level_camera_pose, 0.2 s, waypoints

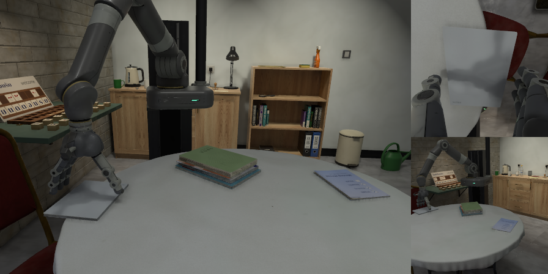R -348 389 772, 0 100 0, -99 0 12, 152, tips 0 -97 174, 30 90 177, 0 91 178, -30 91 178. Base. Camera 434, 1 29 96, 100 -2 0
R413597443500600500401500512152t500500500i500500500m500500500r500500500 B500500500

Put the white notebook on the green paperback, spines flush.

R413598443t500505502i500498501m500497500r500497500
